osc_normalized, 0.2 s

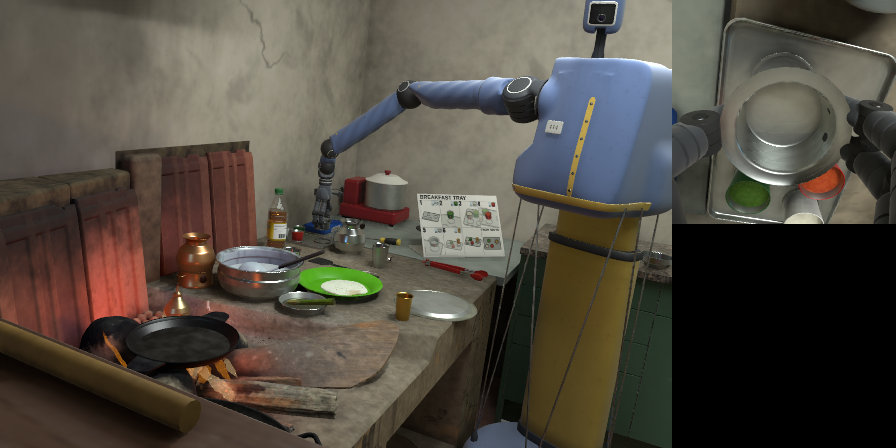R 257 -1114 98, 0 1 -100, 83 55 1, 72, tips 0 -50 176, 15 44 178, -15 45 178. Base. Camera 1909 1068 748, -61 -76 -23, -79 60 8

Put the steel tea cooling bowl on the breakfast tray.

[-0.019, 0.015, -0.178, 0.024, -0.023, 0.000, 0.25, 0.000, 0.000, 0.000, 0.000, 0.000, 0.000, 0.000, 0.000, 0.000, 0.000, 0.000, 0.000]
